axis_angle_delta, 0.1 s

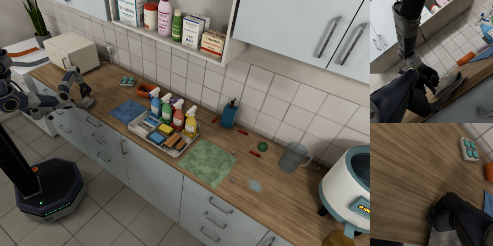R 484 140 14, -42 -17 -89, 89 13 -44, 0, tips 9 44 123, 19 46 124, 6 45 63, -10 43 56, -22 42 51. L 385 70 35, 76 22 -61, -59 -18 -79, 21, tips 15 -22 125, 15 -71 126, 6 -44 74, -10 -40 66, -21 -39 60. Base. Camera 334 -1471 1197, 41 58 -70, 85 -52 7

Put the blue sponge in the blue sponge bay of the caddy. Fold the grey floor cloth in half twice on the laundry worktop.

right position: 0.0 0.0 -0.1; rotation: 0.82 -0.53 0.22 0.1; thumb: 0.8 1.1 -0.3; index: 0.1 -0.9 -0.5; middle: 0.0 0.0 0.0; ring: 0.0 0.0 0.0; little: 0.1 0.0 0.1
left position: -0.3 0.6 -0.2; rotation: 0.00 0.35 -0.94 1.6; gripper: 0.9; thumb: 0.0 -1.0 0.0; index: 0.0 0.6 0.0; middle: 0.0 0.0 0.0; ring: 0.0 0.0 0.0; little: 0.0 0.0 -0.1
base: 0.0 0.0 0.0
